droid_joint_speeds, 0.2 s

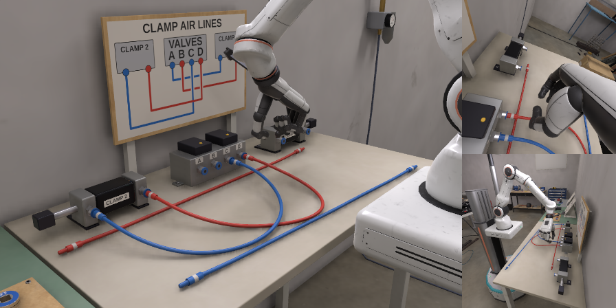R joints -4 21 114 -60 64 123, 580 -92 100, 20 4 -98, -24 -97 -9, 10, tips 25 44 155, 25 90 157, 8 62 106, -14 57 94, -30 55 85. Torso joints 522. Base. Camera -125 802 473, 65 -68 -34, -72 -69 -1

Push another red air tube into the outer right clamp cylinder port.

[0.11, -0.15, 0.13, 0.01, 0.06, 0.53, 0.92, 0.000, 0.000, 0.000, 0.000, 0.000, 0.000, 0.000, 0.000, 0.000, 0.000, 0.000, 0.000, 0.000, 0.000, 0.000, 0.000, 0.000, 0.000, 0.00]
